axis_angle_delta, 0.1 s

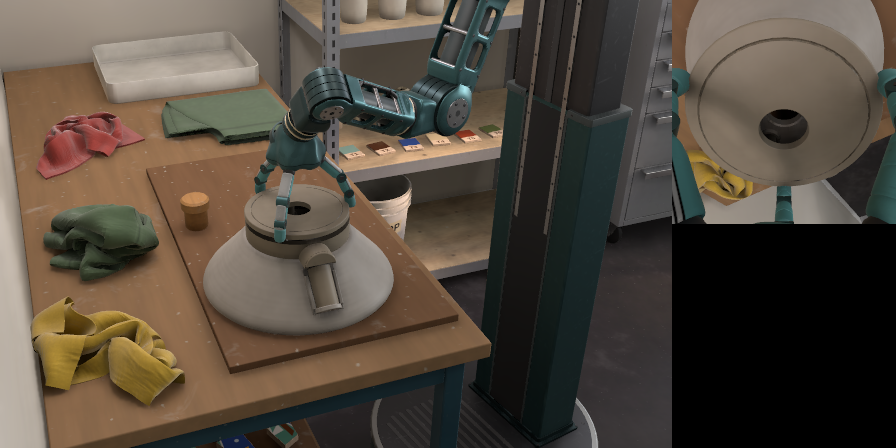R 479 -14 958, 0 0 -100, -25 97 0, 148, tips 0 -95 145, 81 47 146, -83 48 145. Base. Camera 1088 1117 1673, -45 -74 -50, -86 52 0

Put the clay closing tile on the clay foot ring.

position: -0.1 0.0 -0.7; thumb: 0.0 1.7 0.6; index: -1.9 -1.3 0.7; middle: 2.0 -1.5 0.9
base: 0.0 0.0 0.0
